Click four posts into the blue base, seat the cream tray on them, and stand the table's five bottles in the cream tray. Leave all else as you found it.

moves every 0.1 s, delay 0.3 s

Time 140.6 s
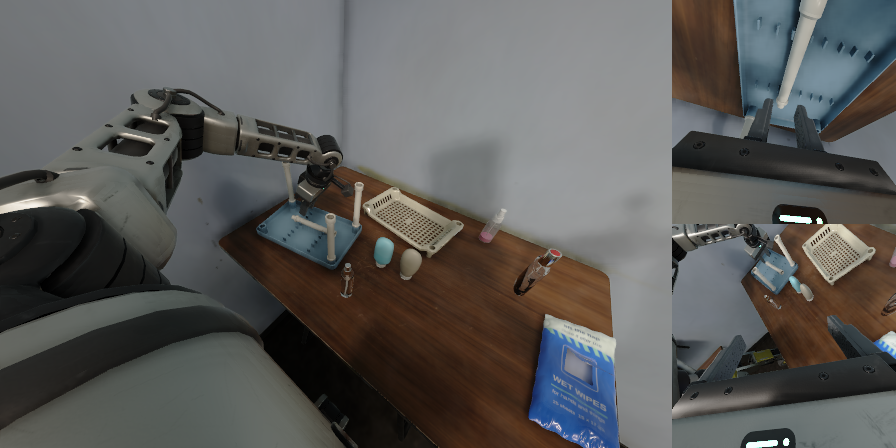C543 R575538283447562557584534542110e610556202 L476610386468593519450500413030e436531343 E539543

L503516499e509505502
L502508499e505500501
hold
L501503499500500500470
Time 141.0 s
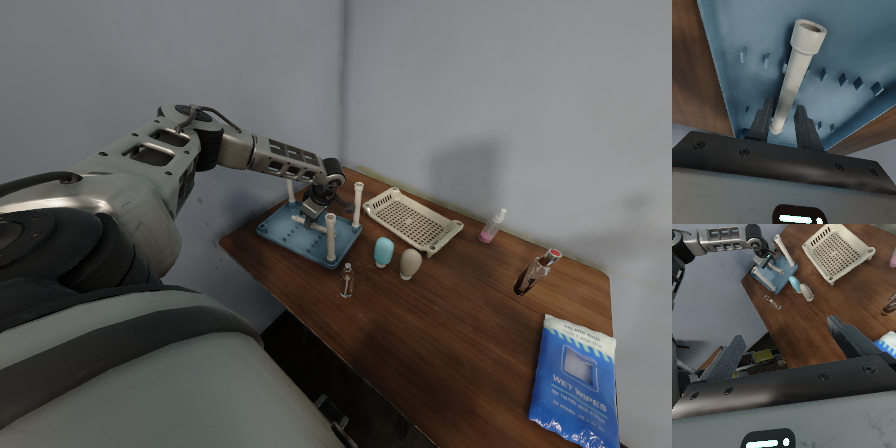C543 R575537283447562557584534542110e610555202 L478622385468593519449500414030e441534344 E539543

hold
L500503500
hold
hold
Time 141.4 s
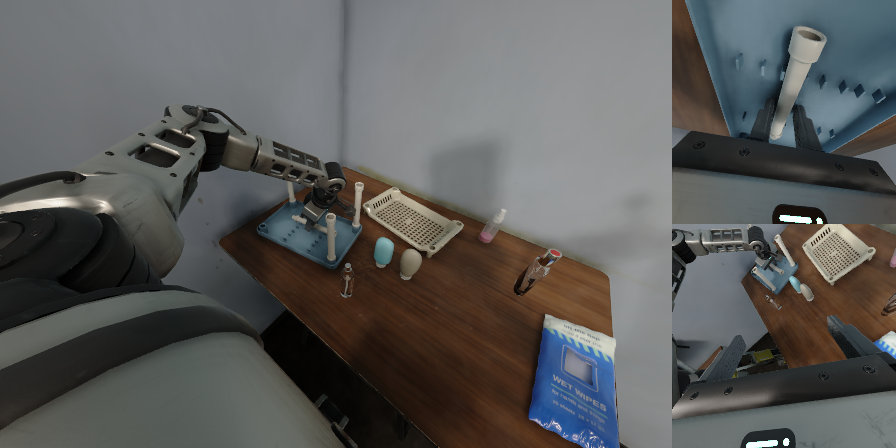C543 R575538283447562557584534542110e610556202 L478622385467592519449500414016e442534344 E539543

hold
L500492499
L500479497
L501465492
L501458486
L501454482
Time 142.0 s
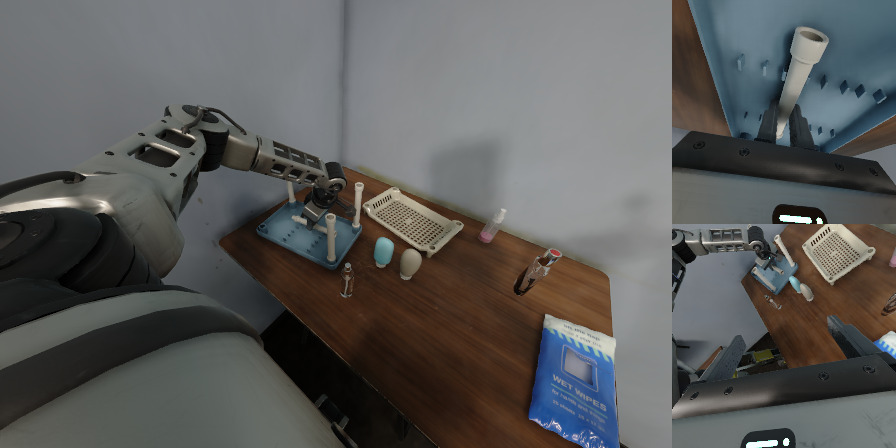C543 R575538283447562557584534542110e610556202 L478619384468593519449500414016e439532344 E539543

L502453480
L502455479
L502458480e489485495
L501463482e493486496
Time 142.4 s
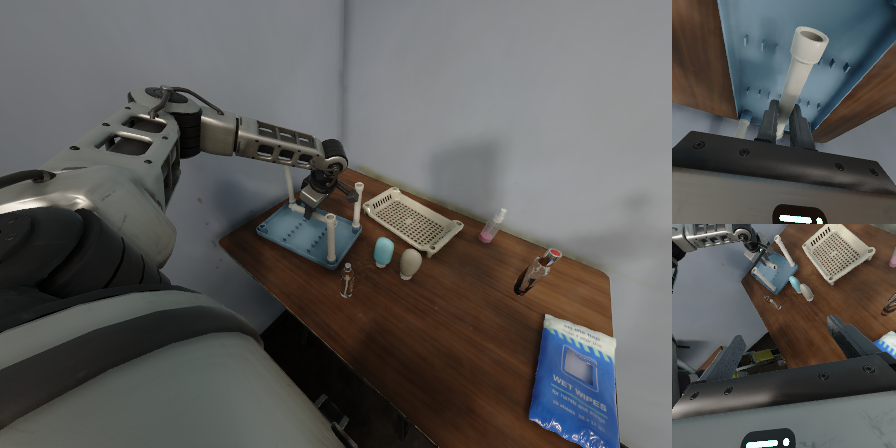C543 R575538283447562557584534542110e610556202 L478601378468593520449501414016e432526342 E539543

L501469484
L501475485
L501480484
L502483480
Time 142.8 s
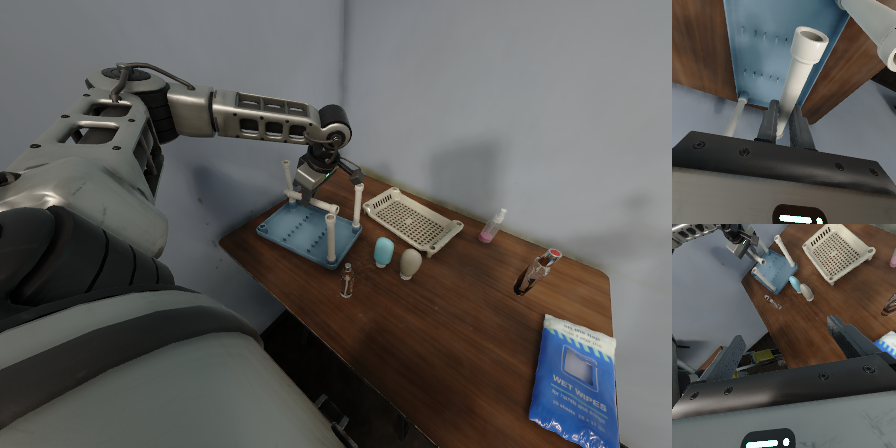C543 R575538283447562557584534542110e610556202 L479583369468593520449501414016e428520340 E539543

L502484476
L502486475
L502488478
L501494487
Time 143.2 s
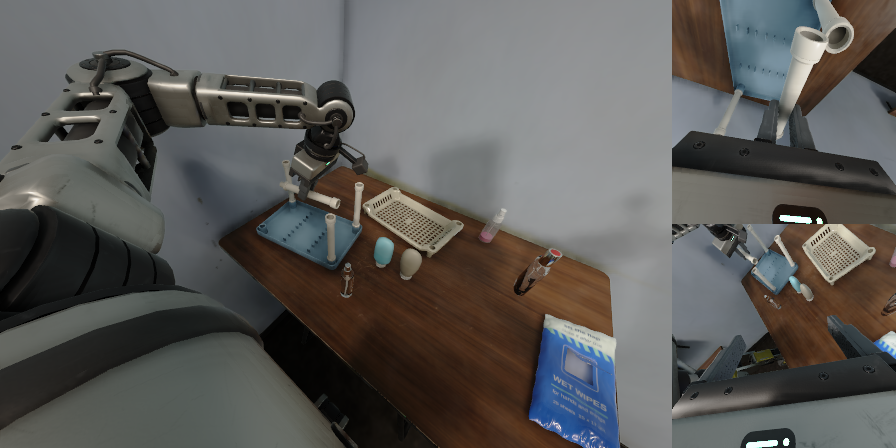C543 R575538283447562557584534542110e610556202 L480575361468593520449501414016e426518339 E539543

L500498496
hold
L500500500
B500500501
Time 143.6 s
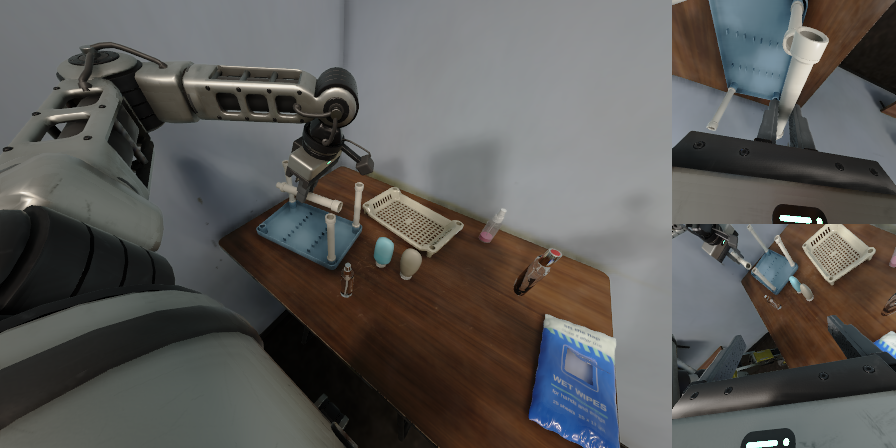C543 R575538283447562557584534542110e610556202 L480570354468593520449501414016e426517339 E539543

B500500506
B500500515
B500500527
L499500500500499500500 B500500538
R499500501 B500500547
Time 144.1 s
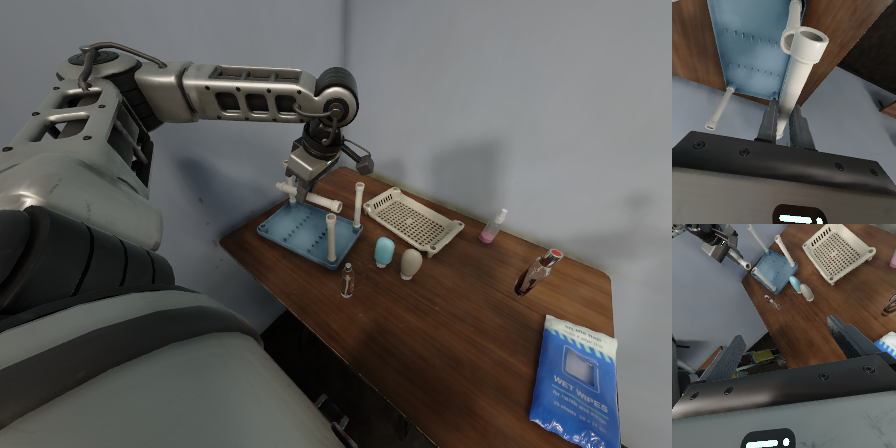C543 R575538283447562557584534542110e610555203 L480570354468593519449500414016e425517338 E539543

L499500500 B500500556
B500500563
B500500569
B500500574
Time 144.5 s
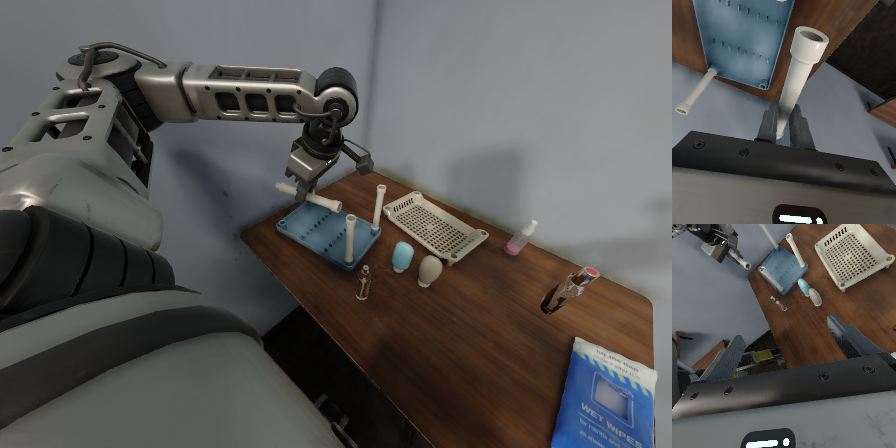C543 R575538283447562557584534542110e610556203 L480570354468593519450500413016e426517339 E539543

L499500500 B500500577
B500500578
B500500577
R500500500 B500500575
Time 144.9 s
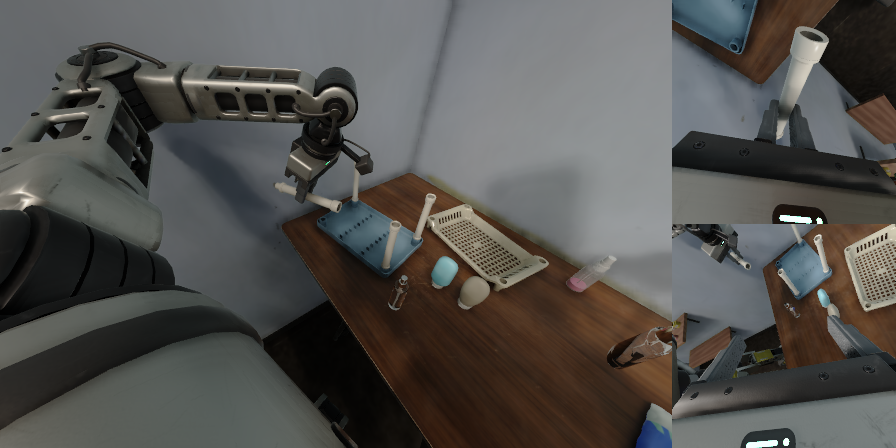C543 R575538283447562557584534542110e611555206 L480570354468593519450500413016e422517337 E539543

B500500571
B500500566
L501500500 B500500559
B500500551
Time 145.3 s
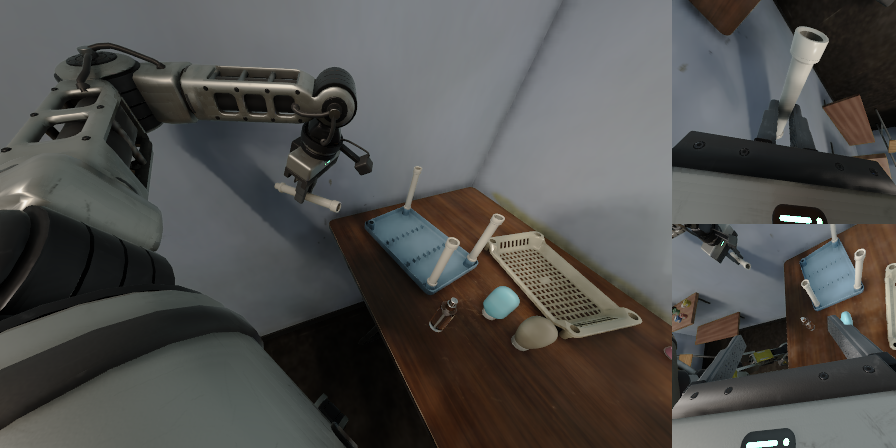C543 R575538283447563557584534542110e611556206 L479570354468593519450500413016e422517337 E539543

B500500542
B500500532
L501500500 B500500521
R501500499 B500500510
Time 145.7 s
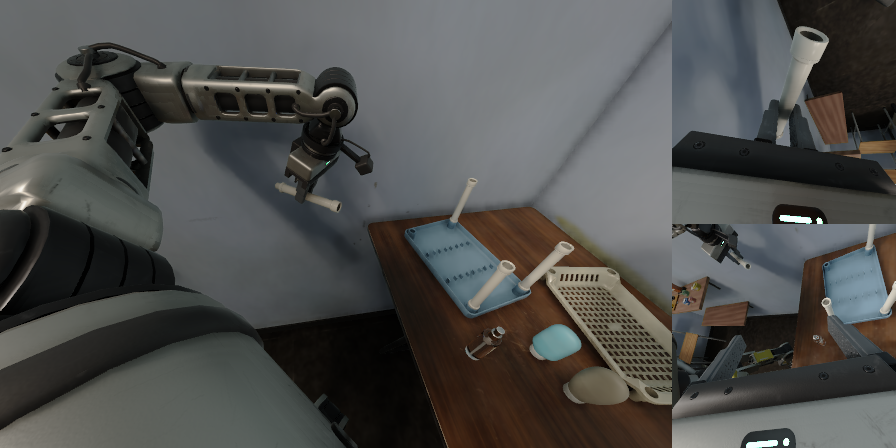C543 R575538283447563557584534542110e611555204 L480570354468593519450500413016e424517338 E539543

hold
hold
hold
hold
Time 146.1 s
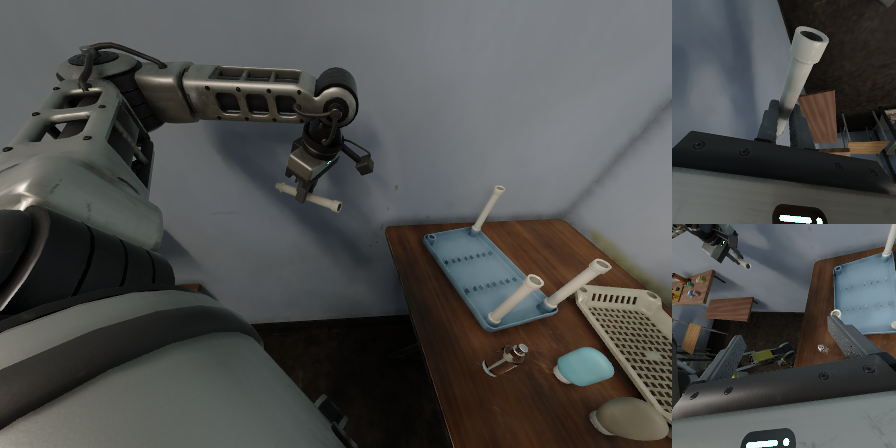C543 R575538283447562557584534542110e610555202 L480571354468593519450500413016e426517339 E539543

E496500
E478500
E447500
E413500
E386501
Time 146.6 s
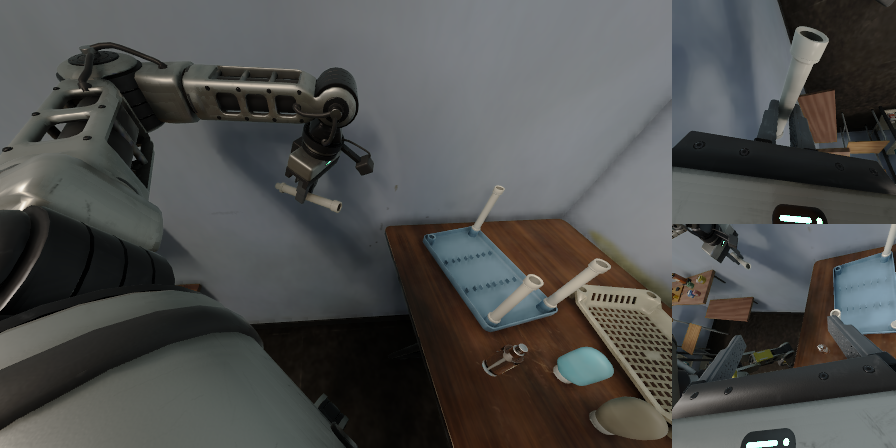C543 R574538284446562557584534543110e611556203 L479571353467593519451500413016e425517338 E538543

E372501
E373501
E390500
E422500
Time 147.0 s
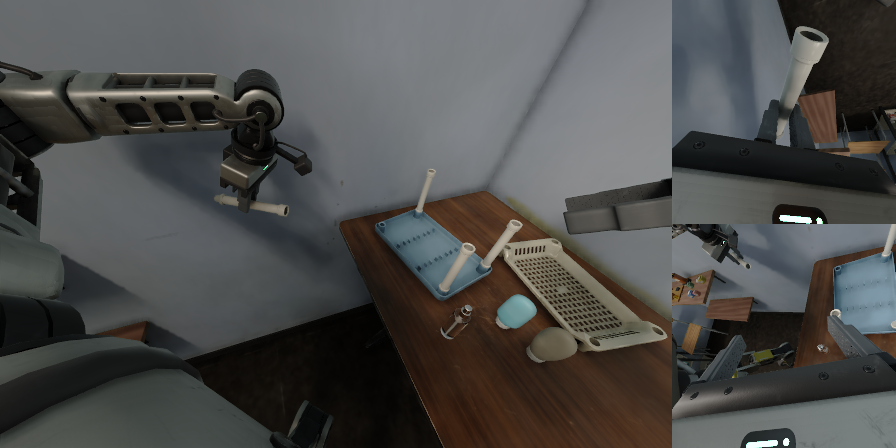C543 R551538309429562533563534570110e614555247 L436570339463593506486500401016e392517305 E517543

hold
hold
hold
hold
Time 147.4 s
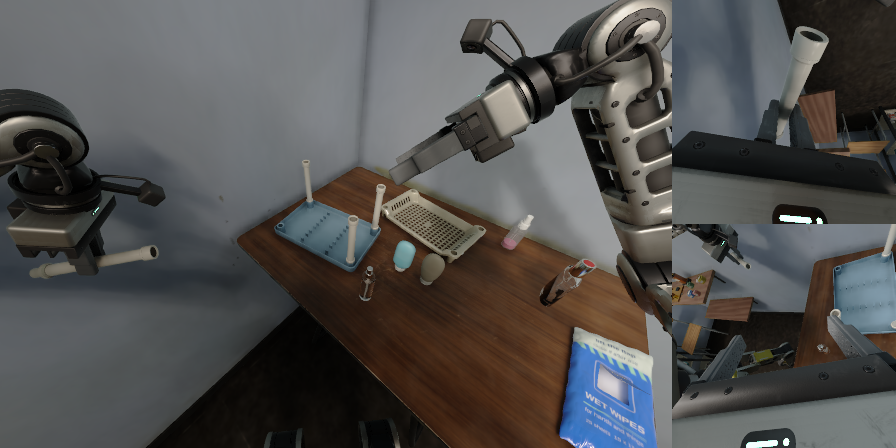C543 R513538325422562499526534591110e596555297 L397570302464593489531500405016e371517252 E491543

hold
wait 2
L505501508503499496500
L511502517506497492500
L516502524508496489500
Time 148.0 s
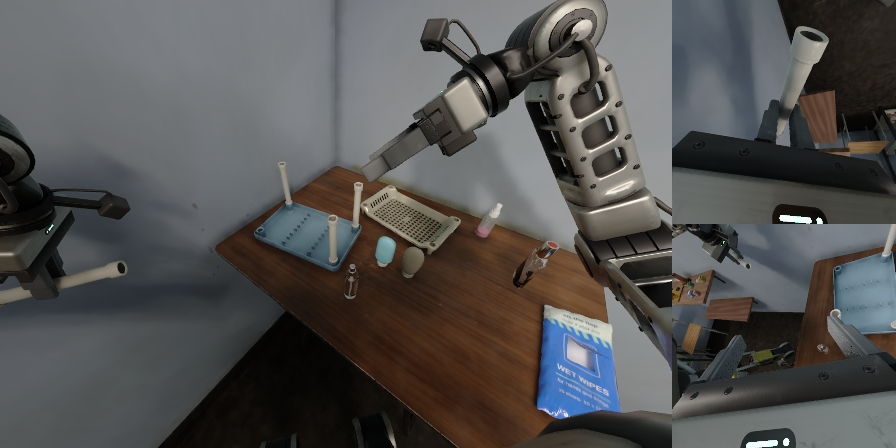C543 R509538326422562496522534591110e594555301 L394570299465593487534500406016e371517248 E489543

L518503527510496487500
L519504529511495486500
L519504530511495485500
L519505530511495485500
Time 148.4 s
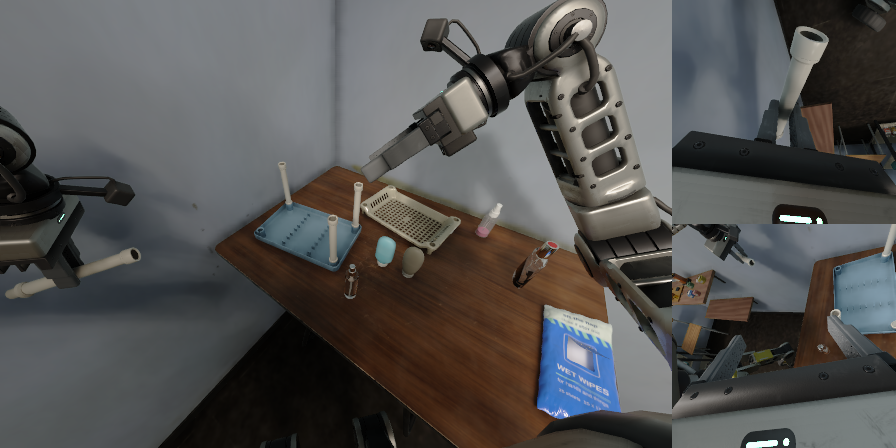C543 R509538326422562496522534591110e594555301 L399571306477597495539504408016e371518250 E489543

L519505530511495486500
L519505530511495486500
L519506530511495486500
L519507530511495486500
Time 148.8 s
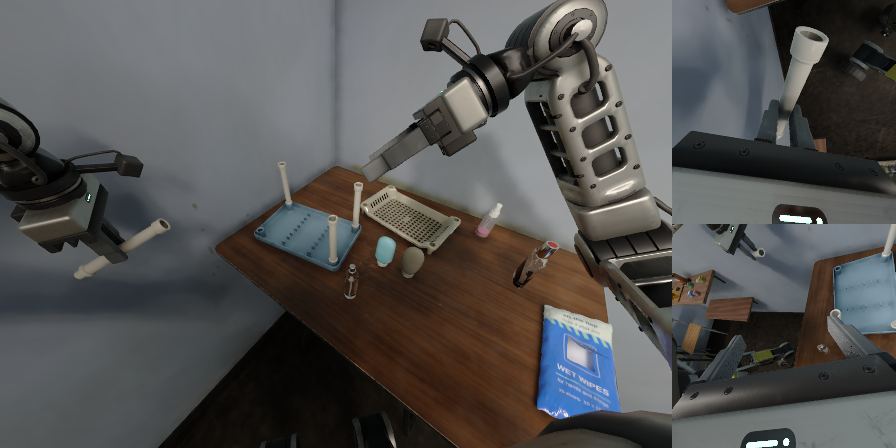C543 R509538326422562496522534591110e594555301 L408573319499600510547509412016e372520252 E489543

L519508530511495486500
L519508530512495485500e501508504
L518508530512495485500e502509506
L518509529511495486500e503510508
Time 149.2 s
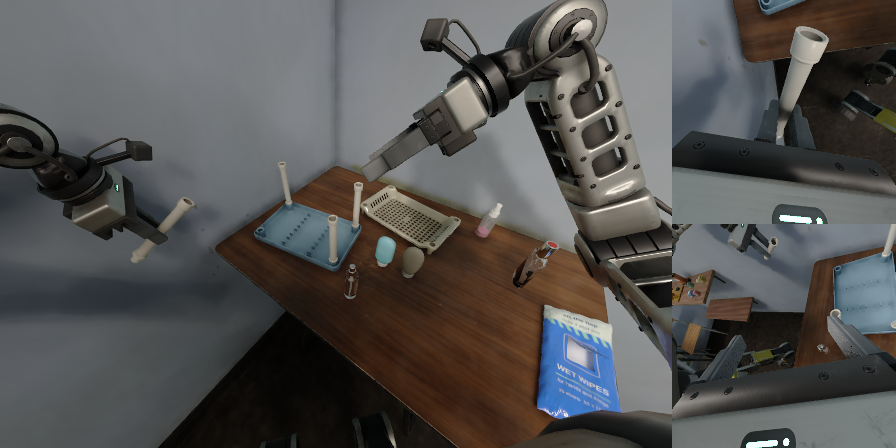C543 R509538326422562496522534591110e594555301 L416576333518595526556512418016e373524255 E489543

L518510529511495486500
L518511530511495486500
L517511530511495486500
L518511529511495486500
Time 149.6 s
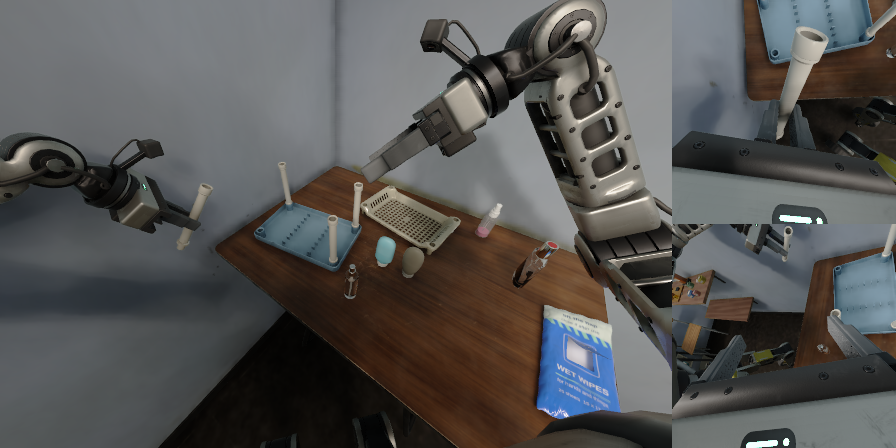C543 R509538326422562496522534591110e594555301 L425580346536583543565511425016e374528258 E489543

L517512529511495486500
L517513529511496486500
L517513529511496486500
L516515528511495486500
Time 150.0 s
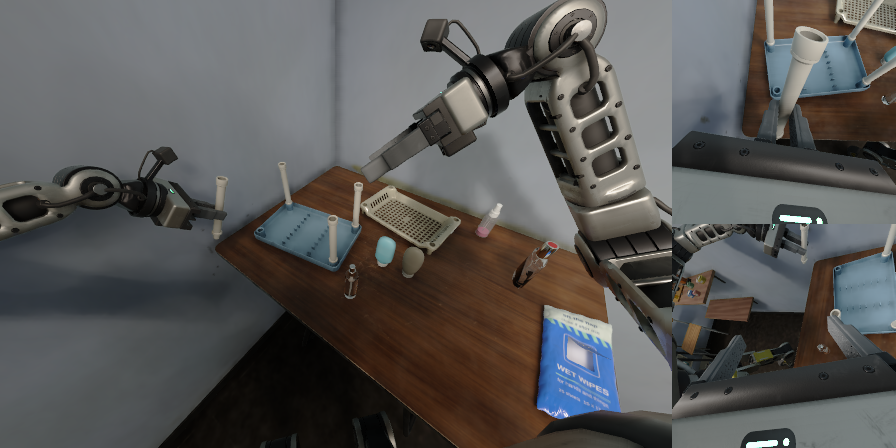C543 R509538326422562496522534591110e594555301 L433585359548566558572508431016e377536263 E489543

L514516525510495488500
L510516517507497492500
L506514510504498495500
L502508504
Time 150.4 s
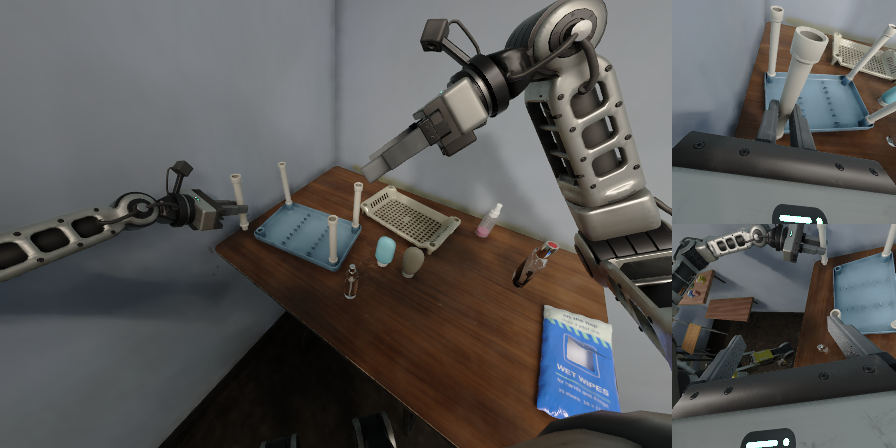C543 R509538326422562496522534591110e594555301 L440591371555545570578502437016e384552268 E489543

hold
hold
hold
L501503500
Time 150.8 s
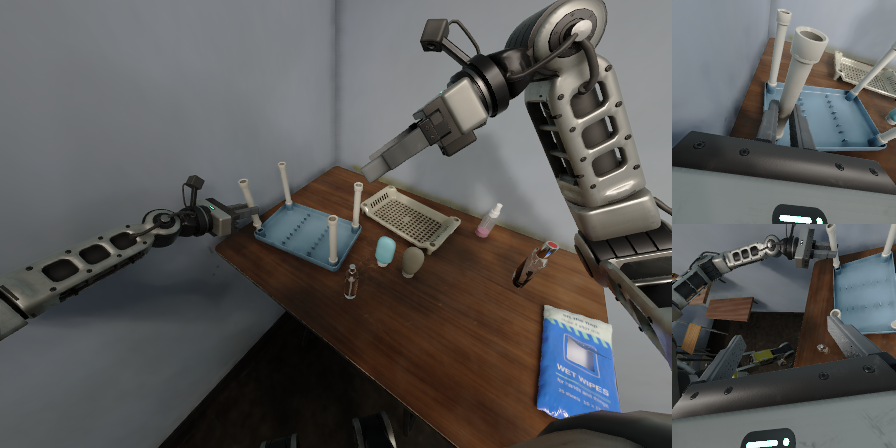C543 R509538326422562496522534591110e594555301 L442596375556537574580500440016e387559268 E489543

L501506500499500500500
L501509500
L501510500
L500509501
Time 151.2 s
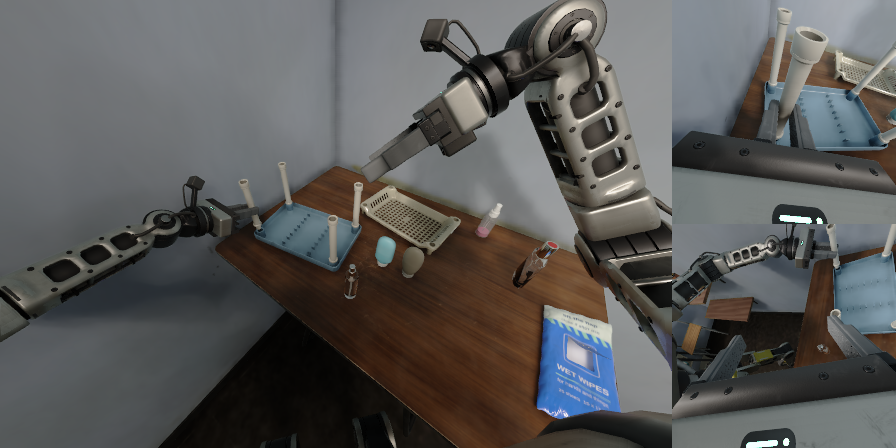C543 R509538326422562496522534591110e594555301 L442597375556538574580500440016e388559268 E489543

L500508500
L500505500
hold
hold
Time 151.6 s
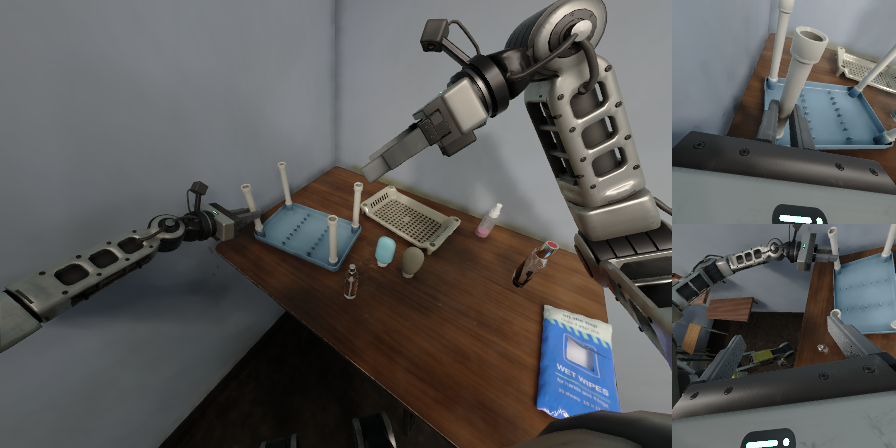C543 R509538326422562496522534591110e594555301 L442601375556538574580500440016e389562268 E489543

hold
L500503500
L500506500
L500509500
L500512499
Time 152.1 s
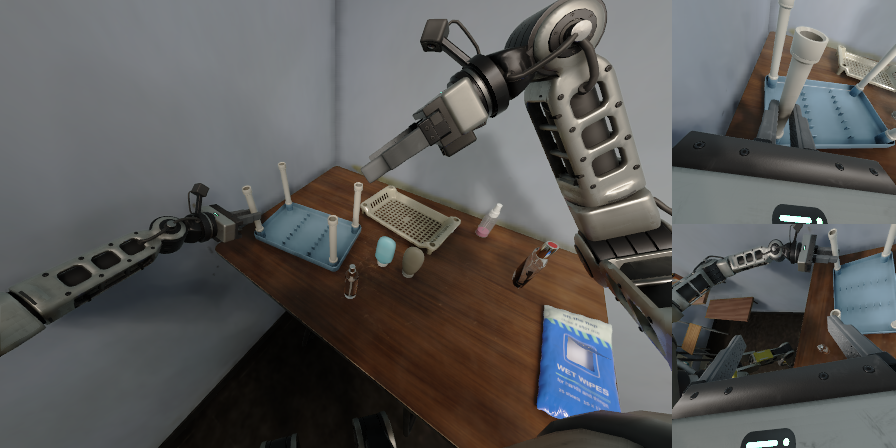C543 R509538326422562496522534591110e594555301 L442601375556538574580500440016e390563268 E489543

L500517499
L500521499
L500524499
L500527499
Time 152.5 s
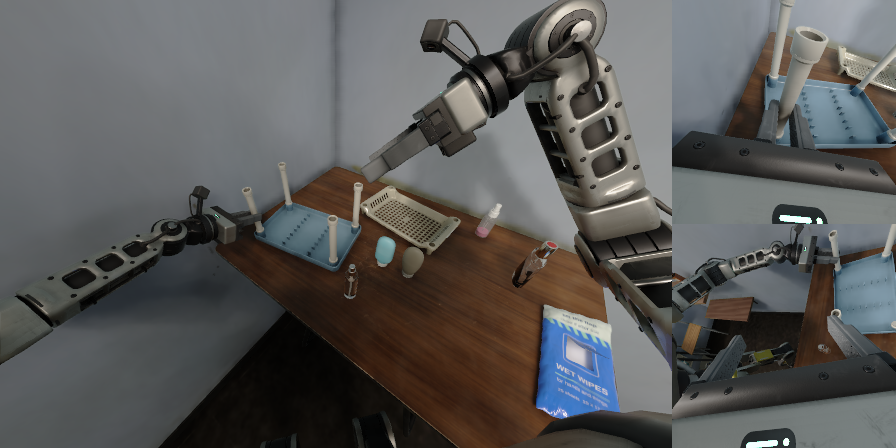C543 R509538326422562496522533592110e594556301 L442602376556537574580500440016e391564269 E489543

hold
hold
L500523499
L500519499
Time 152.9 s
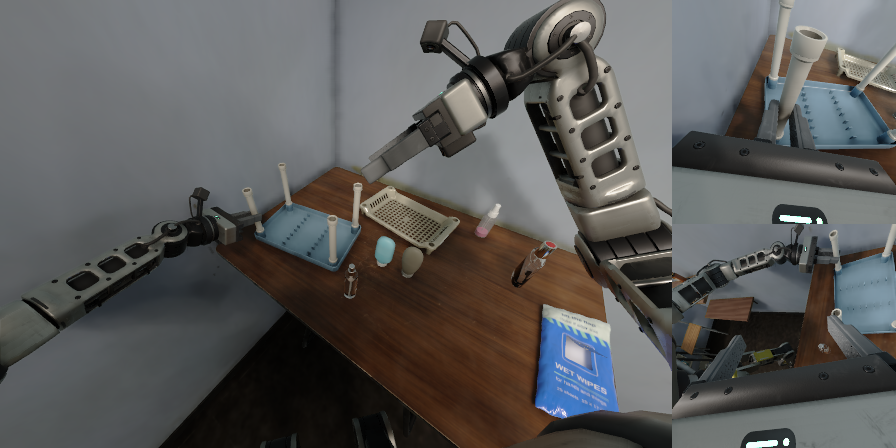C543 R509538326422562496522533592110e594556302 L442602376557535575580500440016e391566269 E489543

L500512499
L500506499
L500501499
L500497499
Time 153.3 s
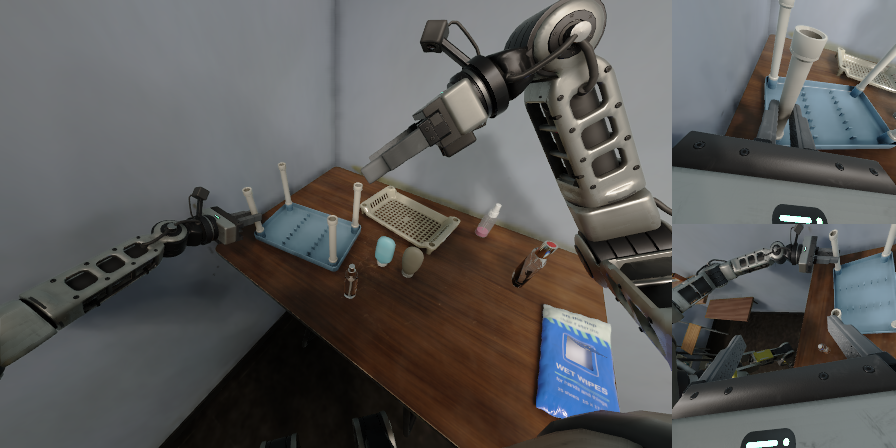C543 R509538326422562496522534592110e594556301 L442602376556536575580500440016e391565268 E489543

hold
L499498500498501501500
hold
hold
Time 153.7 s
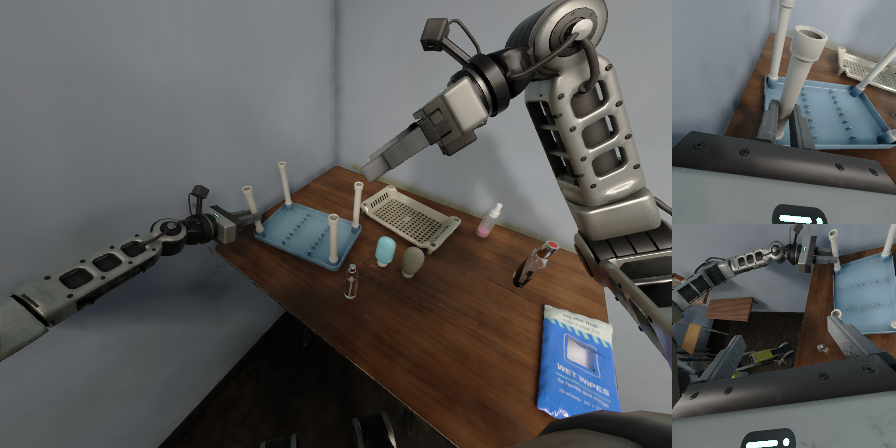C543 R509537326422562496522534591110e594555301 L443601375556537574580500440016e390563268 E489543

hold
L500502500
L500504500500500500514
hold
hold
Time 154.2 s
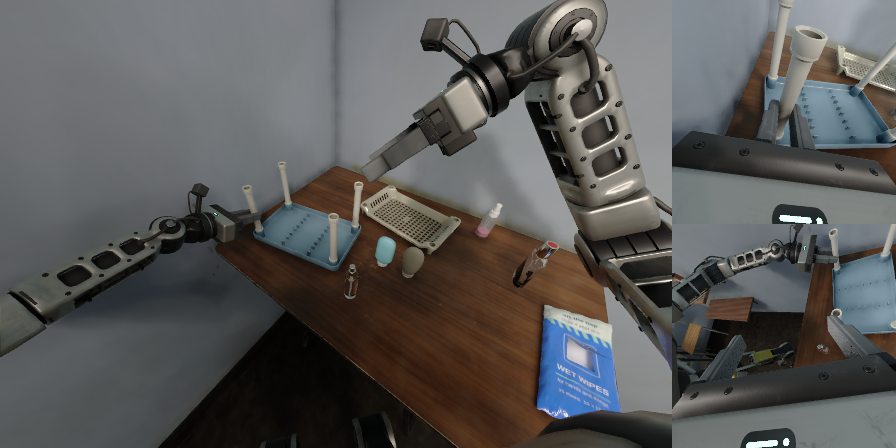C543 R509537326422562496522534591110e594555301 L442601375556538573579500439016e390563268 E489543

hold
hold
hold
R506504504498505500500 L493495492
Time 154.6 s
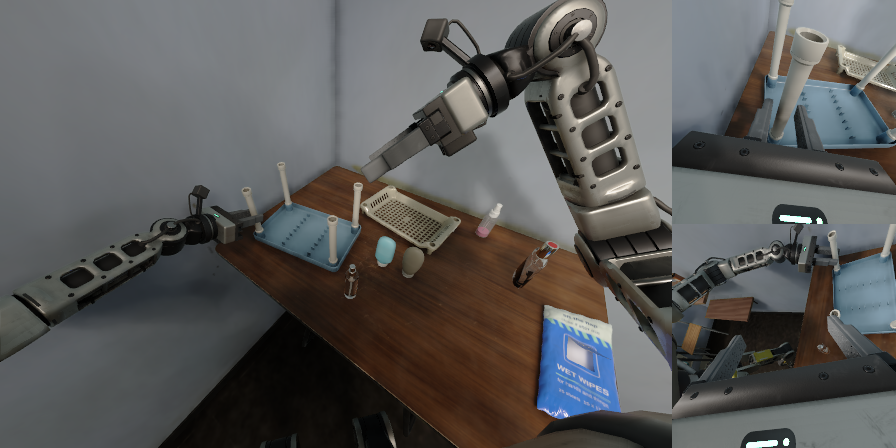C543 R509538326422562496522534591110e594555301 L442602375556538574579500439030e390563268 E489543

R513509508497510501492 L487489482
R519513511496515502500 L481483474
R522516514495517502483 L478479469500500500505
R523518516494518501500 L474476465
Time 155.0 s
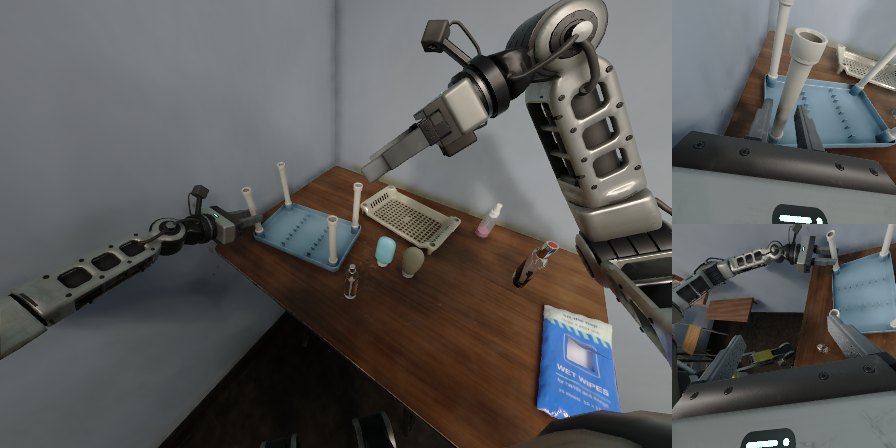C543 R511539327422562499527536590110e597556297 L440601373556538574580500439030e386561265 E489543

R523518517494518501490 L473474463500500500506
R524518517494518502500 L472474462
R525520517495519502491 L472475461500501500506
R525521516495519501500 L472476460
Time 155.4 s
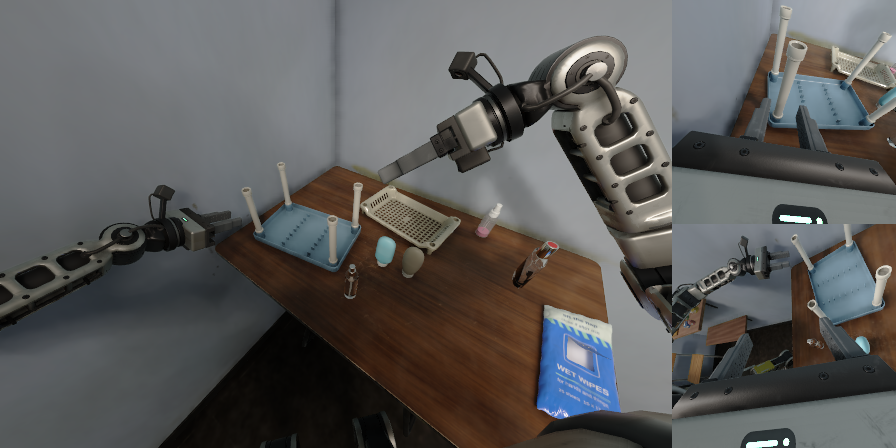C543 R522547334422561516550544575080e606558286 L428589357556538574580500440041e374552250 E489543

R524521515494518501492e512501477 L471477460500501499505
R524521515494518502500 L470478460
R524522514495519502491 L471479460500500500505
R525523513495519501500 L471480459
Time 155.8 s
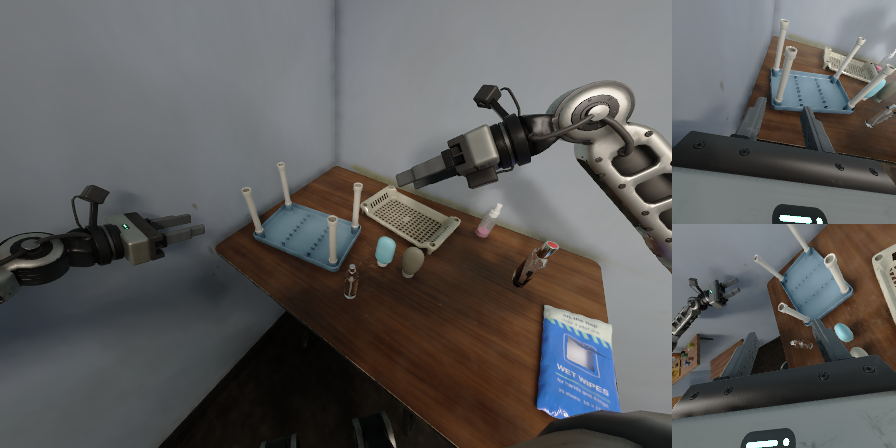C543 R532555340426561530565550557063e613557275 L417580342556538574580500440052e368542231 E489543

R525524512494518501492 L470481459500501500503
R524525512494518501500 L469483459
R524526511494518501493 L469484459
R524526510494518502500 L469485458
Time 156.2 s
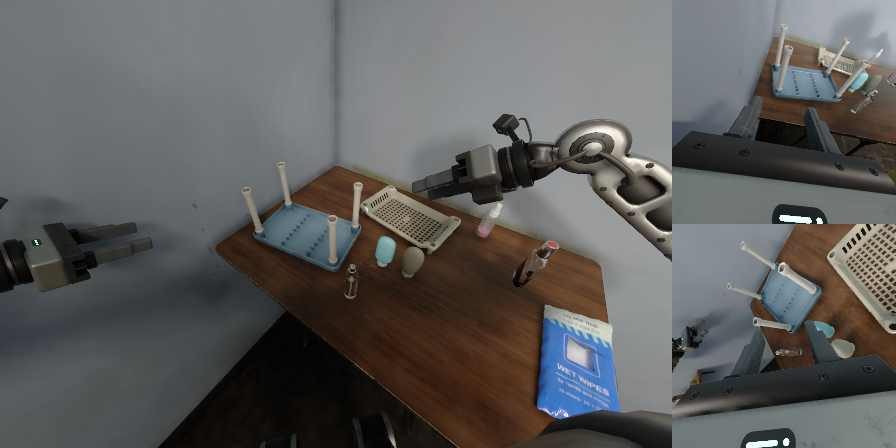C543 R542564346435562545576556532046e616558266 L404571324556538574580500440060e368524213 E489543

R524526510494519502500 L468487457
R524527510495519501500 L468489457
R525528511495518501500 L469490458
R525529512494518502500 L473493464
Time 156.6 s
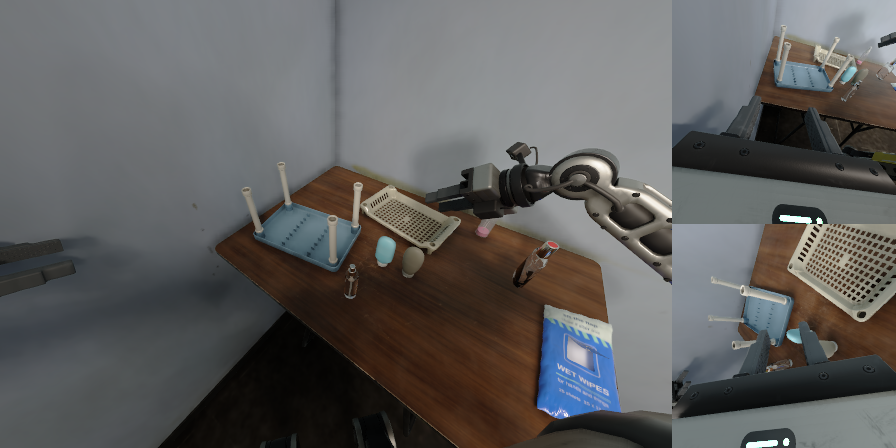C543 R553576350447565555579560505039e616561260 L390564305556538573579500439060e374510200 E489543

R525529512494518502500 L478495471
R525530511494518501500 L487498484
R526531511494519501500
R526532512494519501500 L500501500
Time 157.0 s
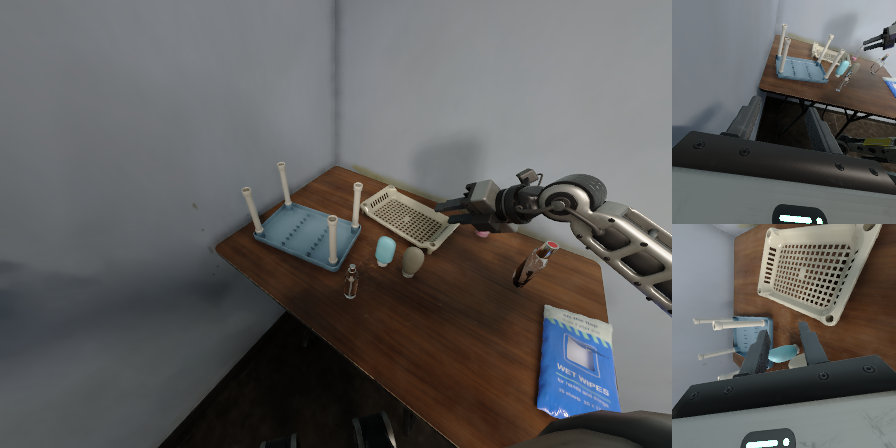C543 R564588355462568562576562478039e614566257 L378560289556538574579500439060e379504193 E489543

R525531511495518501500
R521527509495515501500
R517522507496512501500 L500500500
R510512504498507501500
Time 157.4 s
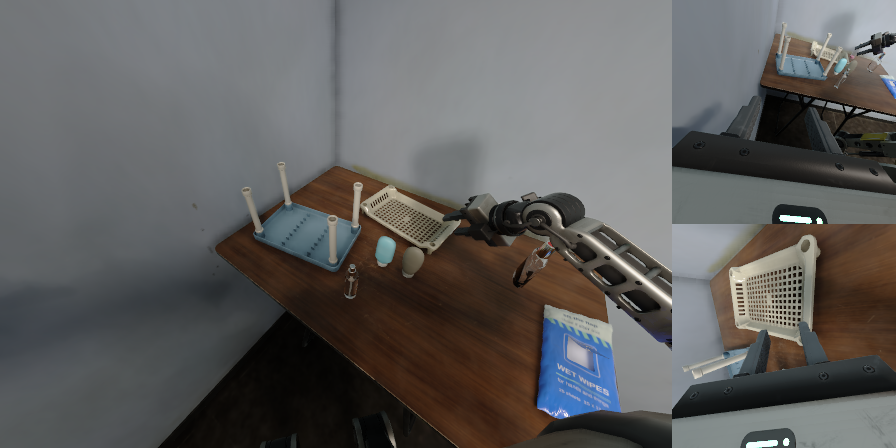C543 R575602360478573564564560453039e610572257 L376559286556538573579500439060e379504193 E489543

hold
hold
R500500500500500499500
R500500500
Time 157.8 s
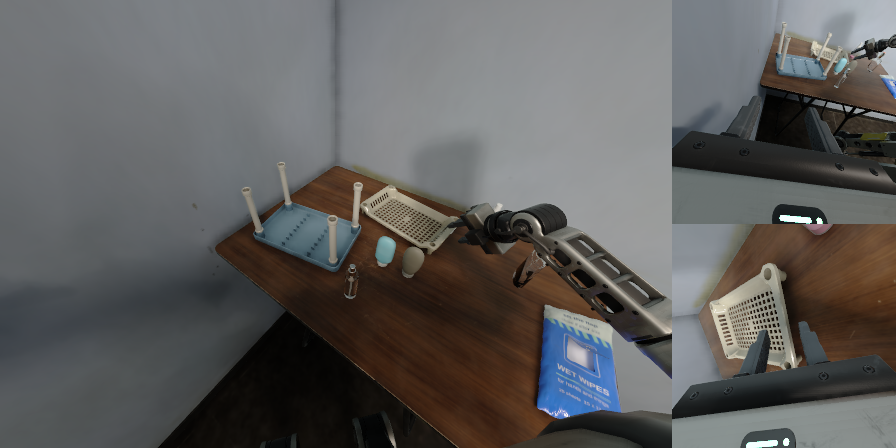C543 R581609363486576563556559441039e608575258 L376559286556538573579500439060e379504193 E489543

hold
R499501501
R497506507
R494512513500500501500
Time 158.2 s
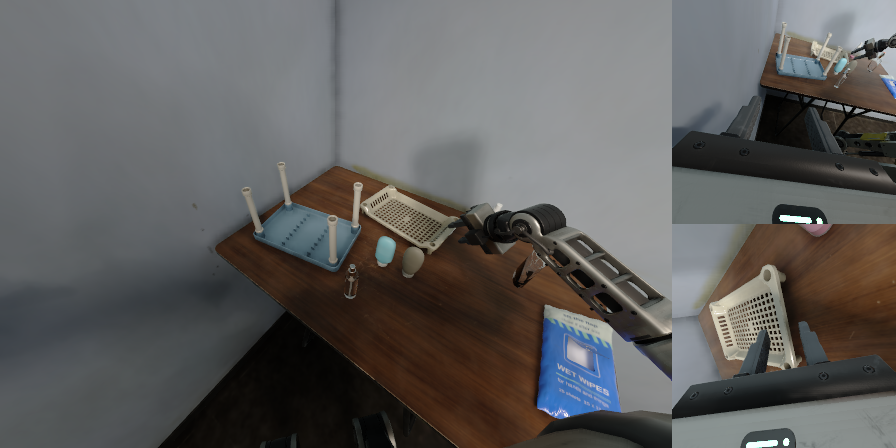C543 R581609363487576563556558441039e608575259 L376559286556538573579500439060e379504193 E489543

R494518516
R495520516
R497516512
R498511508
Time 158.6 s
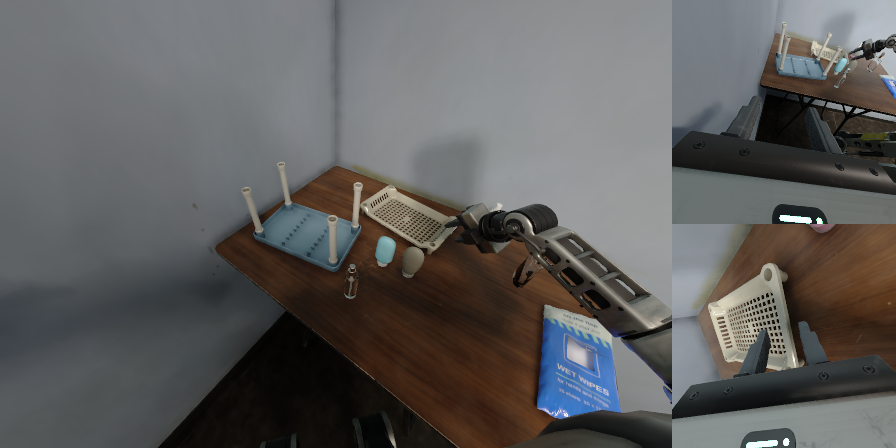C543 R580614367486576563555559441039e604577263 L376559286556538573579500439060e379504193 E489543

R499505504
R499503501
hold
R500503500500500500461
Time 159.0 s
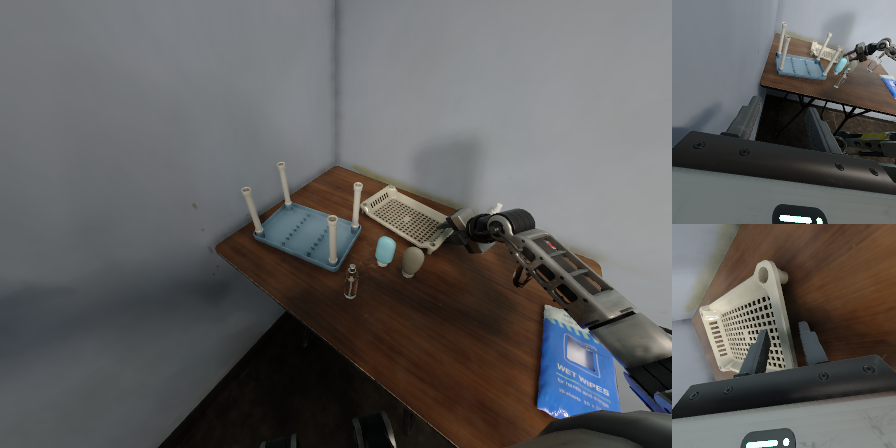C543 R579619371486576563555559441039e601580266 L376559286556538573579500439060e379504193 E489543

hold
hold
hold
hold
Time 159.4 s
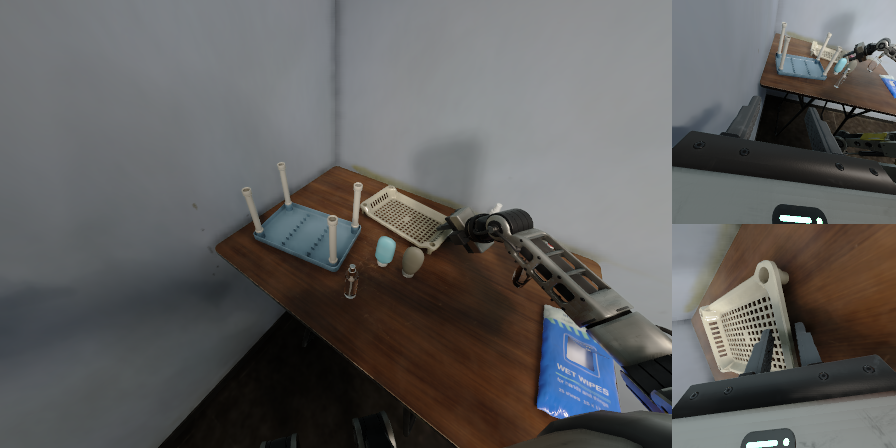C543 R578619371486576563556559441013e601580266 L376559286556538573579500439060e379504193 E489543

R500500500
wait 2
R499488500
R498474499
R493461500
R488454499501498501500
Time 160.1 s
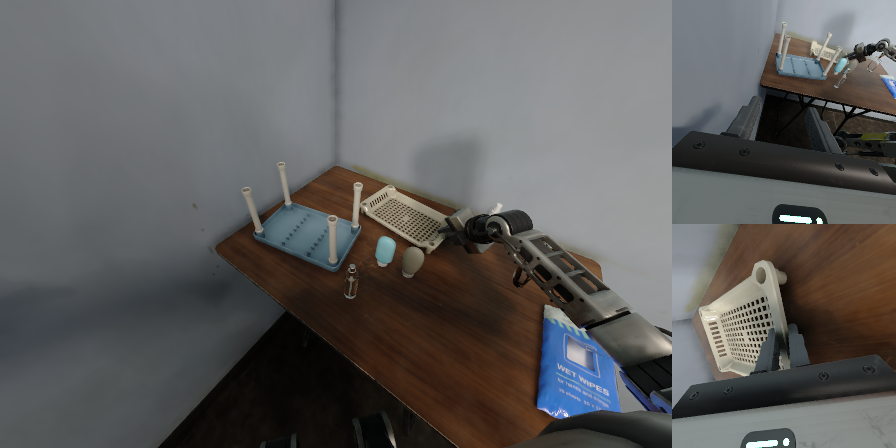C543 R578619371486576564555559441013e601579266 L376559286556538573579500439060e379504193 E489543

R484448499
R482448498500498501500
R481449498500497500500
R481451498500497500500
